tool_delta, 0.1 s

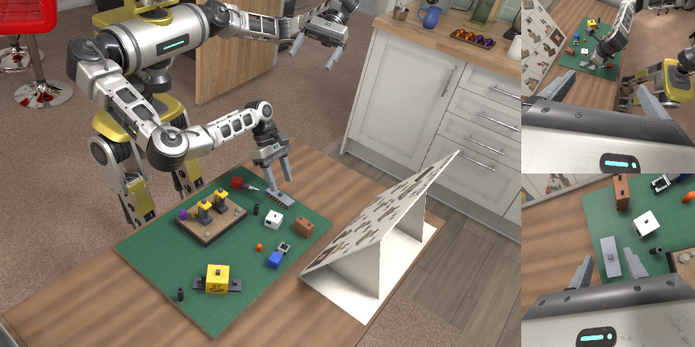R 137 789 908, 39 85 -37, -69 0 -73, 54. L 197 524 1151, -46 59 -66, -82 0 57, 110. Base. Camera 1666, 6 64 76, 99 -10 0

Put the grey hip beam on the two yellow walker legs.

R495500508 L500500500 B500500500
